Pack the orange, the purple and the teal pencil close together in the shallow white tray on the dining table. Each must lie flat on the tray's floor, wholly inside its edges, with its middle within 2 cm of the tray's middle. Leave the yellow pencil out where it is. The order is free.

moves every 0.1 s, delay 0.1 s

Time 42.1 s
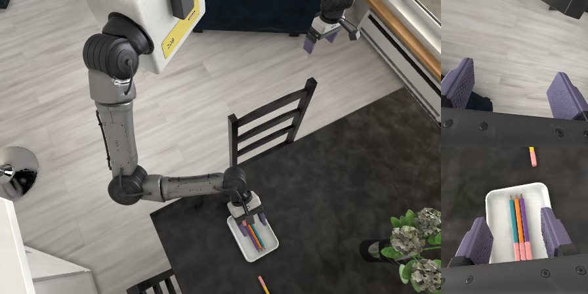C569 R525733264536562430411500454067e427711295 L587701420499599487416492446094e567663505

R493480514
R495487509
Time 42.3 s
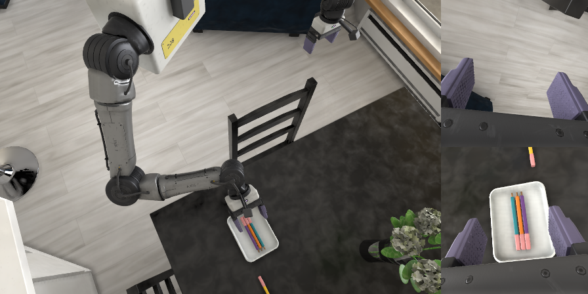C569 R523728268536562430411500454084e426710294 L587701420499599487416492446094e567663505

R498494505
hold
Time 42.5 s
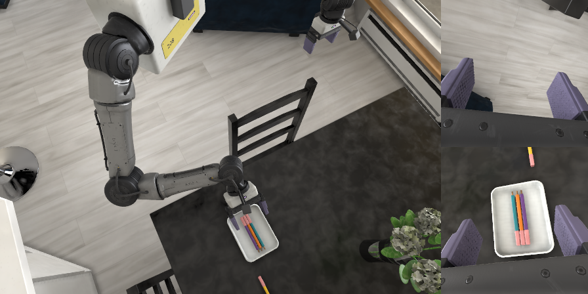C569 R522726270536562430411500454093e425709293 L587701420499599487416492446094e567663505

hold
hold
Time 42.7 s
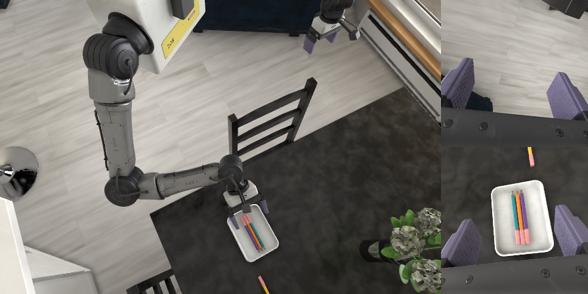C569 R522726270536562430411500454093e425709293 L587701420499599487416492446094e567663505

hold
hold
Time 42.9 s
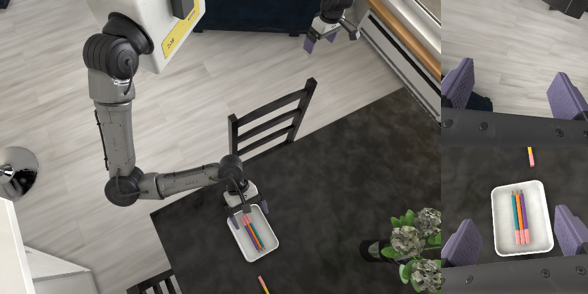C569 R522726270536562430411500454093e426709293 L587701420499599487416492446094e567663505

hold
hold
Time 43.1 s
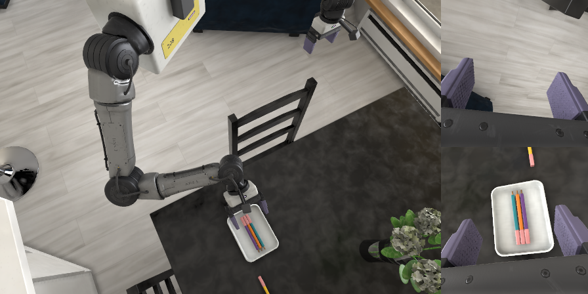C569 R523726270536562430411500454093e426709293 L587701420499599487416492446094e567663505

hold
hold
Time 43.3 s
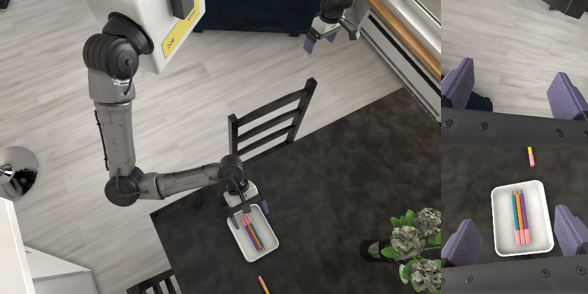C569 R523726270536562430411500454093e426709293 L587701420499599487416492446094e567663505

done
